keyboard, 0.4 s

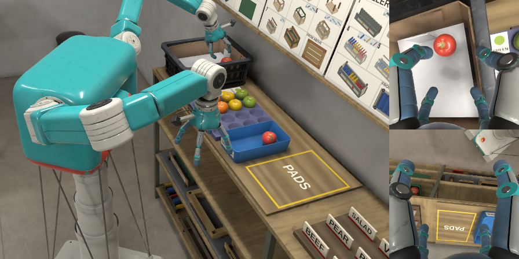R 54 726 971, 0 100 0, 25 0 97, 126, tips 0 -73 123, 72 0 123, 0 72 123, -72 0 123. L 145 820 1804, 34 89 29, 80 -11 -59, 80, tips 0 47 123, 46 0 123, 0 -46 123, -46 0 123. Base. Camera 1011, 2 57 82, 100 -4 0

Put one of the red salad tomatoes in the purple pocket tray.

L> d15 f38 w31 k3 q10 l4
